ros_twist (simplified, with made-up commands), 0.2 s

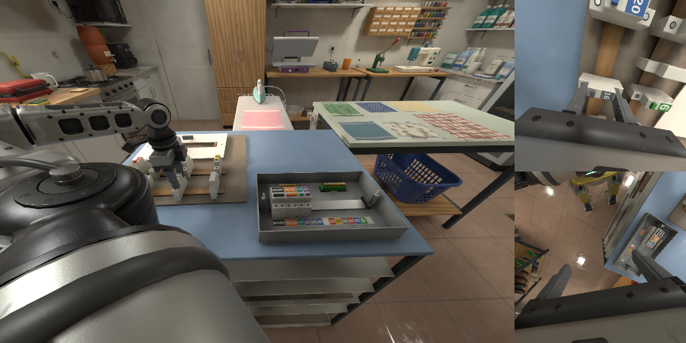R 279 -42 443, 0 0 -100, 0 100 0, 110. L 182 531 67, 0 0 -100, 62 78 0, 43. Base. Head 48 39. Camera 97 64 426, 52 58 -63, 74 -67 0

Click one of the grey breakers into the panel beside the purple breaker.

right_twist: {linear: {x: 0.000, y: 0.000, z: 0.000}, angular: {x: 0.00, y: 0.00, z: 0.00}}
right_gripper: {position: 0.110}
left_twist: {linear: {x: 0.003, y: 0.003, z: 0.203}, angular: {x: 0.00, y: 0.00, z: 0.00}}
left_gripper: {position: 0.034}
cmd_vel: {linear: {x: 0.000, y: 0.000}, angular: {z: 0.00}}
head: {pan: 0.00, tilt: 0.00}
